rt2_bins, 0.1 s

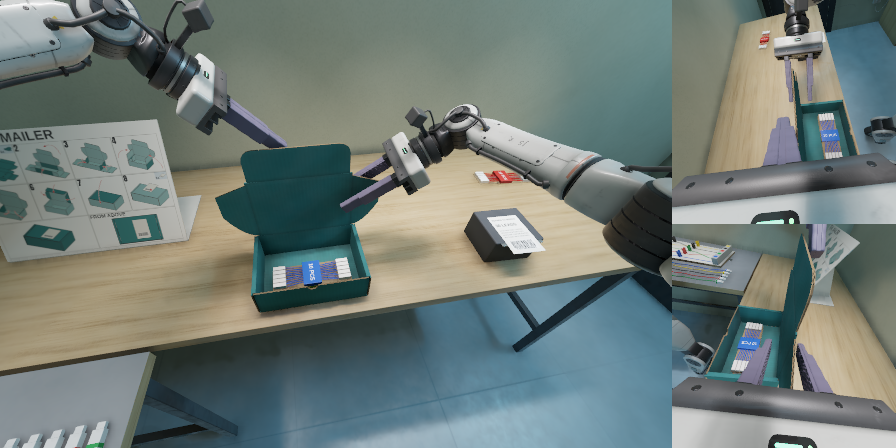R 590 -11 947, -10 81 -57, 99 14 3, 45. L 596 118 1066, 25 -62 -74, -96 -27 -10, 0. Base. Head 1 46. Camera 150 2 1316, 70 1 -72, 2 -100 0

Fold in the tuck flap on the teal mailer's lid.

0 128 128 128 128 128 128 224 128 128 128 128 128 128 248 128 128 128 128 128
